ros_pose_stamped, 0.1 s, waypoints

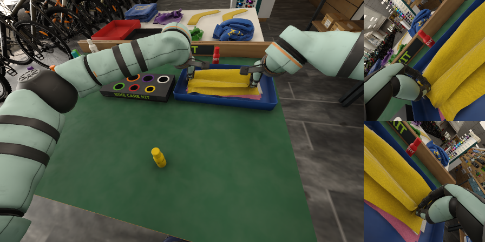R 701 -108 32, 6 0 -100, 100 0 6, 0, tips 16 39 103, 18 53 104, 4 41 105. L 715 113 33, 5 0 -100, -100 0 -5, 0, tips 16 -46 100, 18 -52 104, 4 -37 103. Base. Camera 273 21 358, 58 20 -79, 21 -97 -9
right_pose: {position: {x: 0.7014, y: -0.1081, z: 0.0318}, orientation: {x: 0.707, y: 0.706, z: 0.019, w: 0.021}}
right_gripper: {position: 0.0000}
right_thumb: {thumb_x: 0.0157, thumb_y: 0.0390, thumb_z: 0.1030}
right_index: {index_x: 0.0177, index_y: 0.0526, index_z: 0.1044}
right_middle: {middle_x: 0.0043, middle_y: 0.0412, middle_z: 0.1053}
left_pose: {position: {x: 0.7152, y: 0.1134, z: 0.0328}, orientation: {x: -0.708, y: 0.706, z: -0.019, w: 0.019}}
left_gripper: {position: 0.0000}
left_thumb: {thumb_x: 0.0160, thumb_y: -0.0461, thumb_z: 0.1003}
left_index: {index_x: 0.0178, index_y: -0.0524, index_z: 0.1044}
left_middle: {middle_x: 0.0037, middle_y: -0.0372, middle_z: 0.1027}
base: {forward: 0.0000, left: 0.0000, turn_left: 0.000}

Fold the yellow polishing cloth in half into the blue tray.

right_pose: {position: {x: 0.6977, y: -0.1091, z: 0.0302}, orientation: {x: 0.708, y: 0.706, z: 0.021, w: 0.021}}
right_thumb: {thumb_x: 0.0148, thumb_y: 0.0521, thumb_z: 0.0969}
right_index: {index_x: 0.0176, index_y: 0.0453, index_z: 0.1024}
right_middle: {middle_x: 0.0038, middle_y: 0.0362, middle_z: 0.1020}
left_pose: {position: {x: 0.7099, y: 0.1141, z: 0.0305}, orientation: {x: -0.708, y: 0.706, z: -0.020, w: 0.023}}
left_thumb: {thumb_x: 0.0142, thumb_y: -0.0515, thumb_z: 0.0977}
left_index: {index_x: 0.0172, index_y: -0.0441, index_z: 0.1014}
left_middle: {middle_x: 0.0038, middle_y: -0.0359, middle_z: 0.1020}
